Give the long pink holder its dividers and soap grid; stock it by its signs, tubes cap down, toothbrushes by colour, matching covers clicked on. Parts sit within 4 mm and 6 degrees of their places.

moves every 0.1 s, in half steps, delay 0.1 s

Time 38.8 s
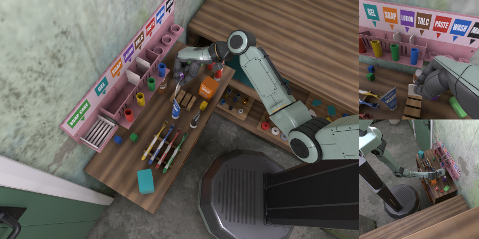C569 R513696361471589465421498561000t519546648i523563650m508552582r487548572e597650292

R491416462492526517500m500500496r500501497
R491416458493528519500
R490420459493530519500m500501497r500501498
R486426460494532516500
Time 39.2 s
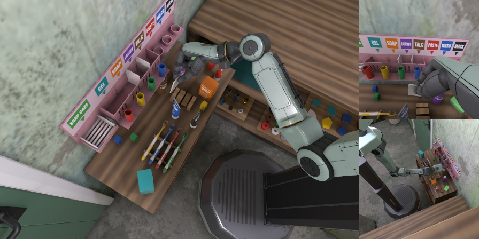C569 R510677353454583469435492576000t519546648i523563650m508553577r487550569e602652281

R481432463494534511500t503510497m500501499r500502499
R478440466494534507500
R473450471496534500500
R469460477496534495500
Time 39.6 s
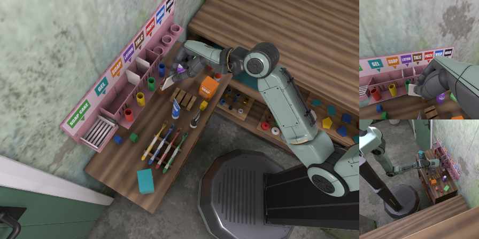C569 R505661345442579482461492592000t519546648i523563650m508554576r487552568e608653271

R467468482497534493500
R467476486497532488500
R465480490496532486500
R465484490496534486500
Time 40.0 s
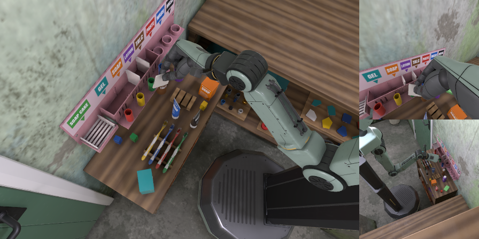C569 R499655343444583493482496598000t519546648i523563650m508554576r487552568e604653274

R462488489496534486500
R461488487497532488500
R460490485498534490500
R458492486496534491500
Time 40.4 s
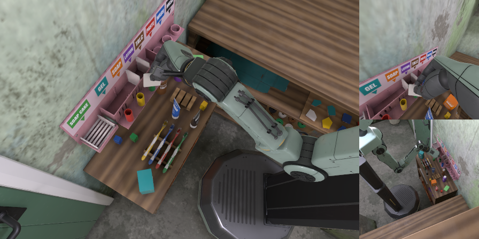C569 R491653340451587505508499600000t519546648i523563650m508554576r487552568e590651280

R456494485497534495500
R455498483498536496500t504510497r500500499
R455500483498536496500
R453500484499534498500
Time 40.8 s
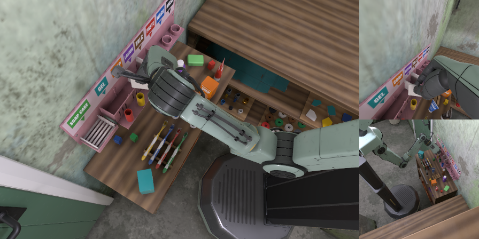C569 R480652337458589517538500592000t519546648i523563650m508554576r487552567e569645281

R452502482500534500500
R453502484500534500500
R459506493500524500500
R465512501500514500500
